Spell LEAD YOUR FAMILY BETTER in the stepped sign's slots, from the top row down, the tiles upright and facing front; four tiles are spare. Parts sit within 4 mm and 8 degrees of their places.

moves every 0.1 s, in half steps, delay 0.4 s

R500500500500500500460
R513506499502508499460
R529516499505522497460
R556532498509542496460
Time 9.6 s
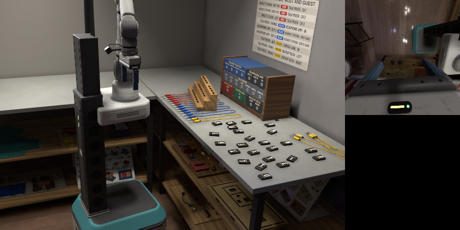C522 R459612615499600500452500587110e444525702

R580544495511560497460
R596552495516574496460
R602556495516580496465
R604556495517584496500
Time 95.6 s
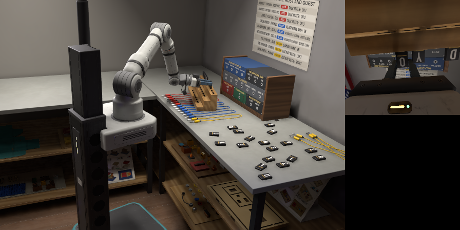C522 R566660792599512510490500600031e487575739

R500506498500500502510
R500506498500500502504
hold
R500502500
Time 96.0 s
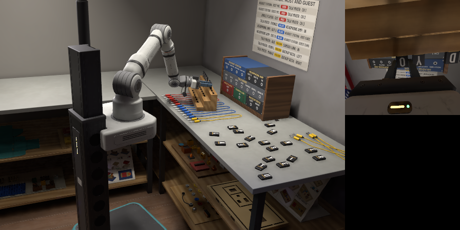C522 R566662792599511510490500600031e488577740

R490492499
R474482497
R466474489501498504500
R465474475501492511500
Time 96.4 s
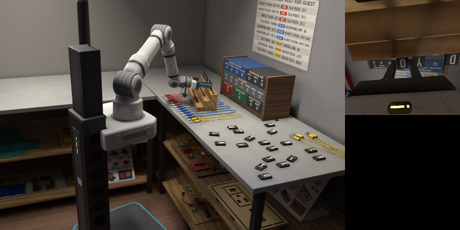C522 R566663792599512510490500600035e488577740

R481480446498488522500
R500490411497486534500
R519500385495488544509
R534512373494490548500
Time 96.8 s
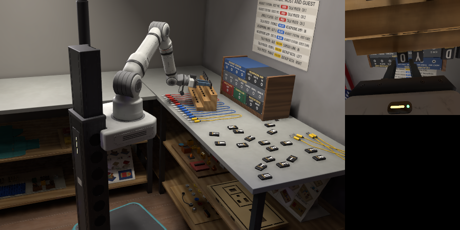C522 R561659791598514511489500599035e485574739

R545518371493490546500
R549522370491492545500
R551524371491492543500
R549526372492494541500
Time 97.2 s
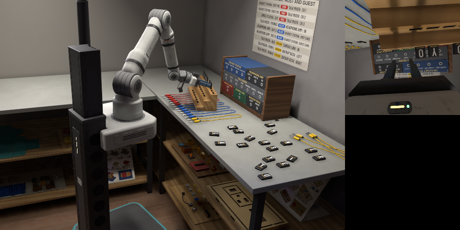C522 R562658773591537519480498598035e486557725

R547528370492496541500
R545528371492496539500
R544526369494496540500
R542528368495496538500
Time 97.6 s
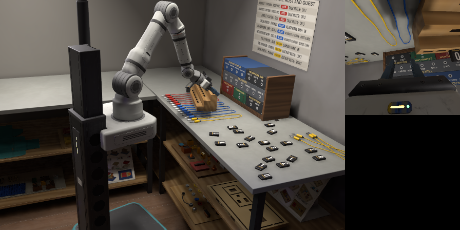C522 R572663747574564521475497597044e495545705

R540524368495496536500
R536524367496496534500
R534524364496496534500
R533524362496496534500
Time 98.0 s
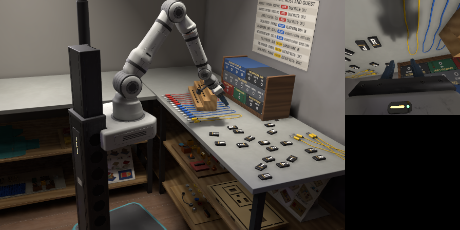C522 R581668721553583519473495596044e503542688

R532520364494494532500
R531518363495494530500
R529518363495494528500
R529518363493494527500
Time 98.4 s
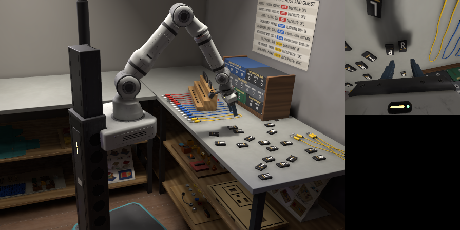C522 R588673694532593518472491596044e512544674

R529516363491492527500
R527514362490494524500
R525514362490494524500
R523514361490494522500
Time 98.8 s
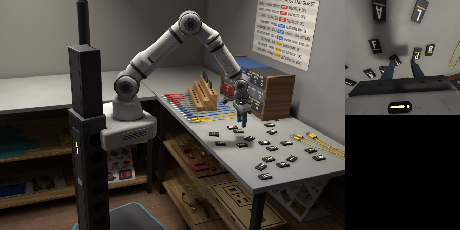C522 R594677667511598516470488595044e522551660

R523514359488494522500
R523514359488494522500
R521512359487496519500
R521512359485496517500
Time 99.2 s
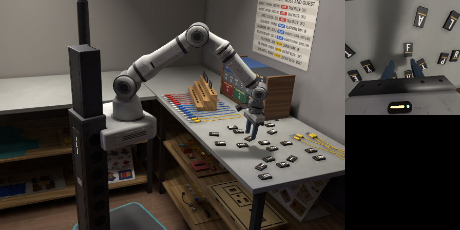C522 R600680639493599509468489594044e531562647

R519512358484496514500
R519512358482494514500
R516512372482496512500
R511512398485496509500
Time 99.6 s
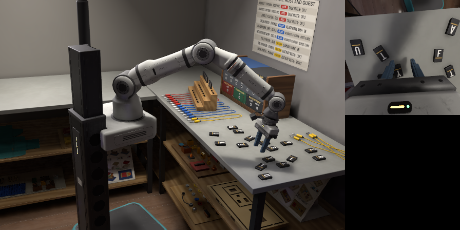C522 R604682611479598501466491594044e538577635

R506514436490498506500
R502520469495498505500
R500520492
R500514500500500502500
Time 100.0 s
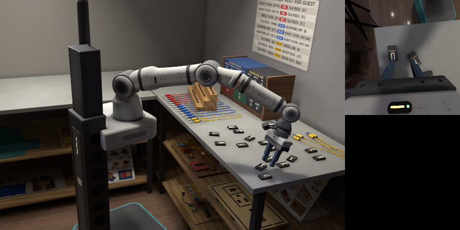C522 R608684584469595490464498593044e543597624

R500506502
hold
R500500500
hold
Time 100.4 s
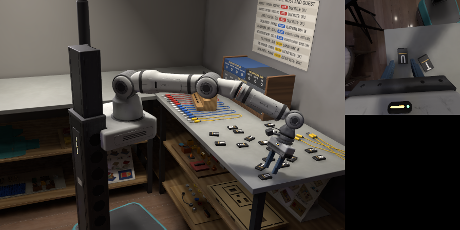C522 R608688578467593487463500593044e544610620

hold
R494518499500502500500
R490534498
R490538498500502500500
R496528499
R498514500
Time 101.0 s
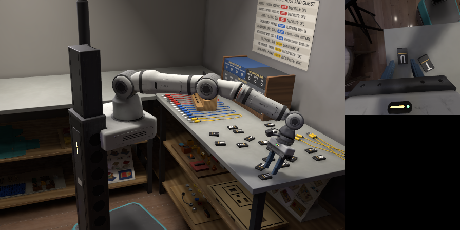C522 R608689578466593487464500593044e544611620

hold
hold
R500504500500500500478
hold
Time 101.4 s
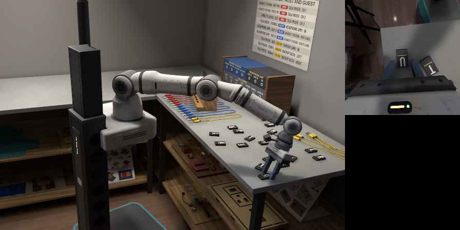C522 R606695578466593487465500594044e544613620

hold
hold
hold
hold
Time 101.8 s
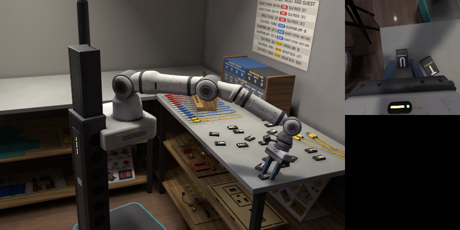C522 R606695577467593487465500594041e544612620

R498488501
R499472504
R499462520503500495500
R499466545506500491500
R497470584511502490500
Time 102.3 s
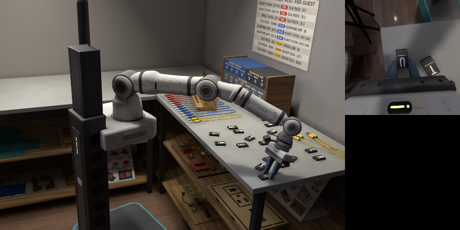C522 R606695577467593487465501594031e544612620

R498474615515502489500
R494476637518504488500
R491476640518504484500
R491478640519504482500
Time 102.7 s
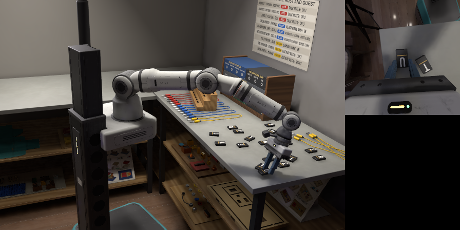C522 R606689581469594489465499594031e543602621

R491478640518504480500
R491478642516506479500
R489478642514506479500
R489478640514506479500
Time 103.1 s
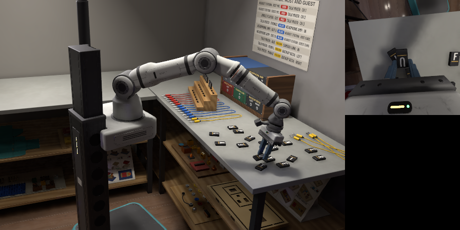C522 R605685606477597500466493594031e540583631

R487478639514506477500
R488476637512506476500
R486474637511506474500
R484474636509508473500
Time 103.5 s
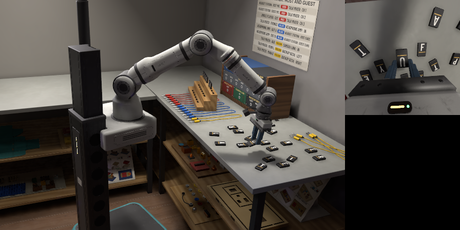C522 R603681634492599510468488594031e534567643

R482474636509508473500
R482474636507508473500
R482474636505508472500
R478474635503506470500
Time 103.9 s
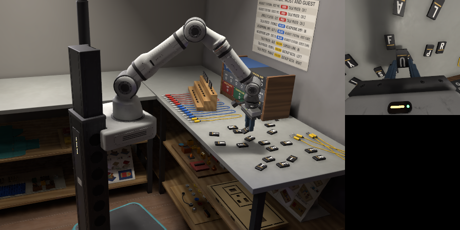C522 R600676662509598518469485594031e526556655

R476472634503506470500
R475470632504506468500
R475466632504506468500
R471466629503506466500
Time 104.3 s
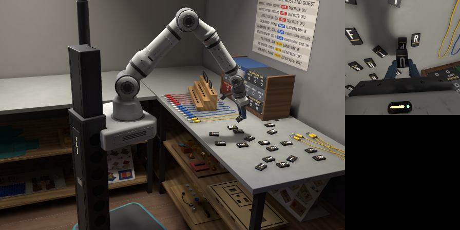C522 R597671689528594521472487595031e518548668

R471462631503508466500
R467462632503508464500
R465464629503508464500
R459466628505510464500
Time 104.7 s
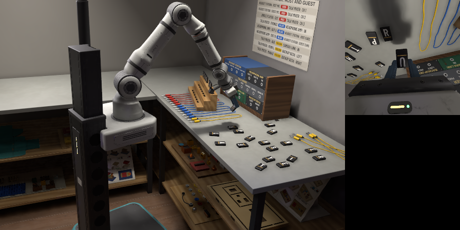C522 R592666715549585521474491596031e509543681

R456466625505510464500
R450470624503510466500
R445476618502510468500
R446482608502512469500
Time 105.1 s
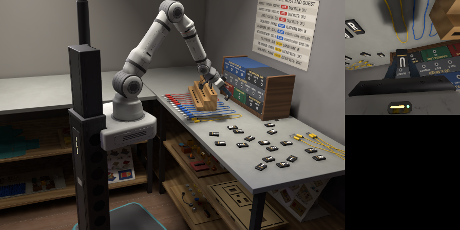C522 R585658741569570519477495597031e500543695

R447490594501510473500
R460496566499508481500
R475502541499506487500
R489510518
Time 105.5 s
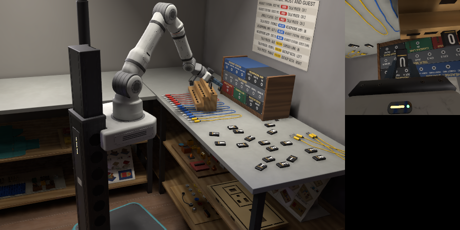C522 R575652766585551515484498599031e492548712

R497520505500502498500
R500518498
R502510499
hold
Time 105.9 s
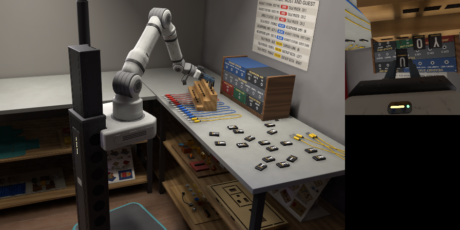C522 R567651780592538509490500599031e486555724

hold
hold
R498506500497498495500
R498512500496498491500
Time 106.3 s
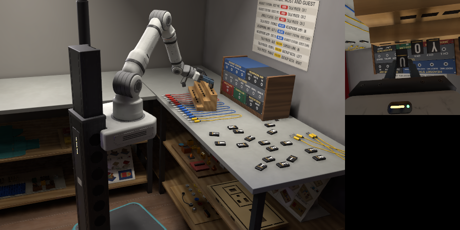C522 R567654781592537509491500600031e487558726

R498520501
R498520500
R498522500500500498500
R500524500
R500522500
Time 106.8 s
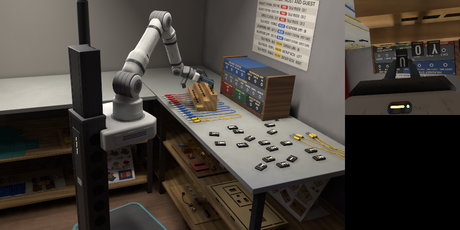C522 R567656781593535509490502599031e487559727

R500520498
hold
hold
hold
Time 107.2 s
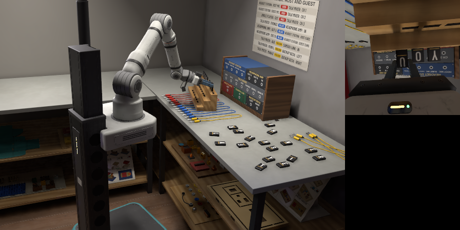C522 R566660781594533509490502599031e488563730

hold
hold
R500502500500500502510
R500502500500500502504
hold
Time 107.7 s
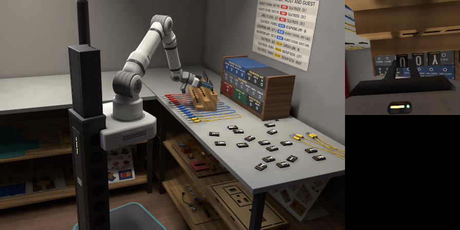C522 R567662781594533509490501599031e489564731

hold
hold
hold
R492492498
R480480497
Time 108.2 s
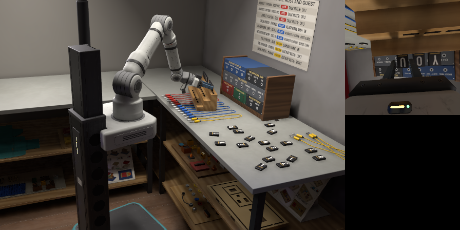C522 R567663781594534509490501599035e489564731

R472472497496498499500
R477478494490492499500
R484486492479480501500
R487490486464468503500
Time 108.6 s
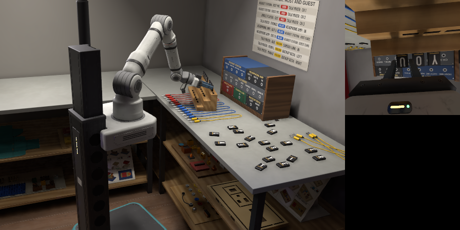C522 R566662781594534509490501599035e488564731

R482488481451458504509
R481488477448452503500
R483490479454456503500
R487494484468470502500
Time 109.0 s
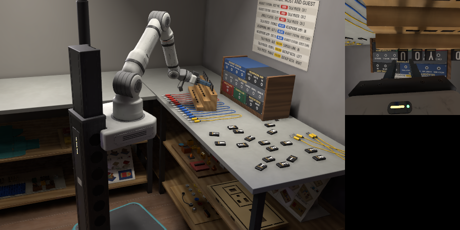C522 R561658780593535514481511597035e485559728

R492498492481484501500
hold
R499498498498498500500
hold
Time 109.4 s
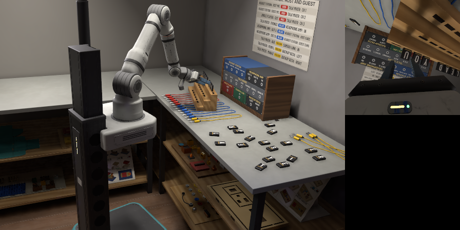C522 R558656775585544528453540579044e485550719

R500500500
R497500505 B499499499
B491499507
B479499522
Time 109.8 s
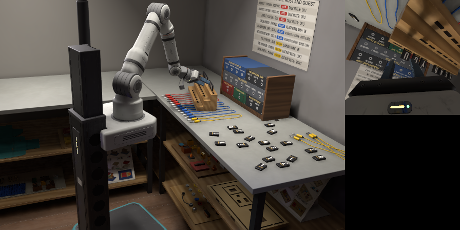C522 R557656775584546530450544574044e485548717

R492496498500498500500 B467499538
B463500543
B468501542
B482502534
